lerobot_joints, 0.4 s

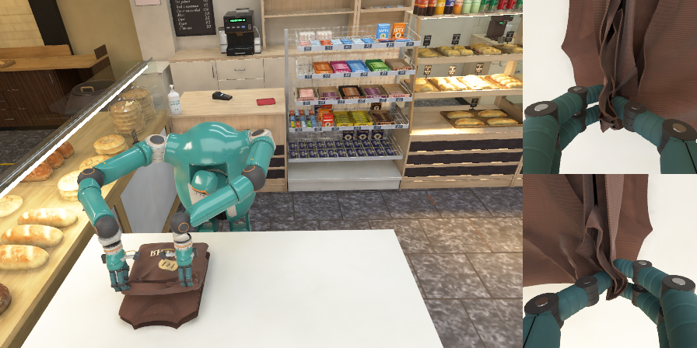R joints 87 57 -75 77 90 -76 34, 589 -250 960, 18 5 -98, 98 7 18, 0, tips 0 -6 142, 12 10 145, -12 10 145. L joints 102 21 -88 60 -86 74 -116, 572 -30 953, 18 -2 -98, -98 -8 -18, 3, tips 0 9 143, 12 -10 145, -12 -12 146. Torso joints 486. Base. Camera 1392 289 1910, -84 -4 -54, -1 100 -5
{"right_j1.pos": 86.7, "right_j2.pos": 57.5, "right_j3.pos": -75.2, "right_j4.pos": 77.0, "right_j5.pos": 89.9, "right_j6.pos": -75.9, "right_j7.pos": 33.8, "right_grip.pos": 0, "right_thumb_x.pos": 0.0, "right_thumb_y.pos": -6.3, "right_thumb_z.pos": 141.6, "right_index_x.pos": 11.5, "right_index_y.pos": 10.0, "right_index_z.pos": 145.1, "right_middle_x.pos": -11.5, "right_middle_y.pos": 9.6, "right_middle_z.pos": 144.7, "left_j1.pos": 102.3, "left_j2.pos": 21.2, "left_j3.pos": -87.7, "left_j4.pos": 59.6, "left_j5.pos": -86.2, "left_j6.pos": 74.1, "left_j7.pos": -115.9, "left_grip.pos": 2, "left_thumb_x.pos": 0.0, "left_thumb_y.pos": 8.8, "left_thumb_z.pos": 142.9, "left_index_x.pos": 11.5, "left_index_y.pos": -10.1, "left_index_z.pos": 145.3, "left_middle_x.pos": -11.5, "left_middle_y.pos": -11.8, "left_middle_z.pos": 145.5, "t1.pos": 485.6, "forward.pos": 0.0, "left.pos": 0.0, "turn_left.pos": 0.0}

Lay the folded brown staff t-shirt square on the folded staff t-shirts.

{"right_j1.pos": 86.6, "right_j2.pos": 48.3, "right_j3.pos": -75.9, "right_j4.pos": 59.5, "right_j5.pos": 93.0, "right_j6.pos": -80.6, "right_j7.pos": 24.2, "right_grip.pos": 0, "right_thumb_x.pos": 0.0, "right_thumb_y.pos": 11.7, "right_thumb_z.pos": 131.6, "right_index_x.pos": 11.5, "right_index_y.pos": -7.2, "right_index_z.pos": 136.8, "right_middle_x.pos": -11.5, "right_middle_y.pos": -6.8, "right_middle_z.pos": 136.9, "left_j1.pos": 99.2, "left_j2.pos": 12.4, "left_j3.pos": -85.8, "left_j4.pos": 38.0, "left_j5.pos": -81.2, "left_j6.pos": 78.6, "left_j7.pos": -130.5, "left_grip.pos": 0, "left_thumb_x.pos": 0.0, "left_thumb_y.pos": -11.8, "left_thumb_z.pos": 131.2, "left_index_x.pos": 11.5, "left_index_y.pos": 8.1, "left_index_z.pos": 136.4, "left_middle_x.pos": -11.5, "left_middle_y.pos": 6.4, "left_middle_z.pos": 137.3, "t1.pos": 485.6, "forward.pos": 0.0, "left.pos": 0.3, "turn_left.pos": 0.0}
